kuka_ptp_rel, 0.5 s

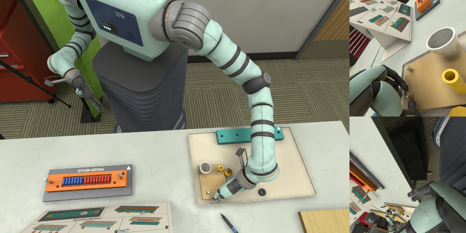R joints -9 18 -21 134 -138 75 -52, 307 -18 133, 43 87 24, -21 36 -91, 81, tips 13 -10 103, 18 89 104, 3 90 105. L joints -13 52 23 89 106 -73 -33, 339 545 15, 0 -1 -100, -89 45 -1, 11, tips 14 -22 90, 14 -57 91, 5 -36 62. Torso joints 219. Base. Camera 550 440 792, -45 -21 -87, -47 88 3

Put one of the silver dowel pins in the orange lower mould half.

L: GRIP(2.8)
L: SET_thumb({thumb_x 0.5, thumb_y -3.5, thumb_z 0.0})
L: SET_index({index_x 1.2, index_y 7.2, index_z 0.4})
